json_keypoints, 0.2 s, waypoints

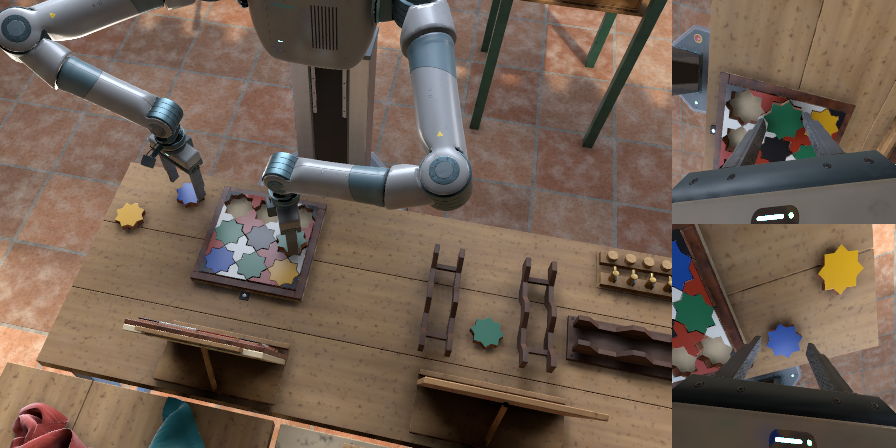R 392 -268 53, 0 1 -100, -41 -91 -1, 85. L 488 34 63, 0 0 -100, 92 39 0, 69. Base. Camera 1257 333 1429, -51 -12 -85, -22 97 -1
{"right": {"points": [391.2, -268.7, 172.7, 412.9, -220.4, 53.0, 370.1, -315.9, 52.4]}, "left": {"points": [488.2, 33.5, 183.4, 528.8, 50.9, 63.4, 447.2, 16.6, 63.5]}, "base": [0.0, 0.0, 0.000]}

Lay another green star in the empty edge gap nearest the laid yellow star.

{"right": {"points": [390.9, -268.4, 170.2, 412.6, -220.0, 50.5, 369.9, -315.5, 49.9]}, "left": {"points": [488.0, 33.3, 183.2, 523.8, 49.0, 63.1, 451.6, 18.3, 63.2]}}
